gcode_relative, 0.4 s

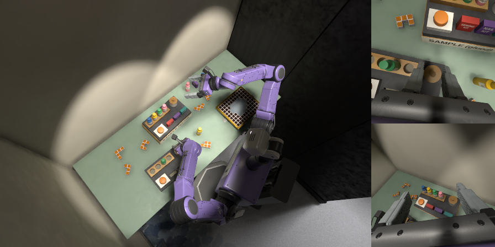R 495 -175 422, 79 27 -55, 29 -96 -5, 94. L 437 44 141, 47 -14 -87, -29 -96 -1, 38. Base. Camera 264 386 1444, 14 -34 -93, -87 -48 5

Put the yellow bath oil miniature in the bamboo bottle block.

T1 G91 G1 X-7.7 Y-49.8 Z25.3 A-2.6 B0.7 C-11.8 S94.0
T2 G91 G1 X-25.7 Y-73.9 Z0.2 A-0.2 B0.1 C-14.6 S38.0
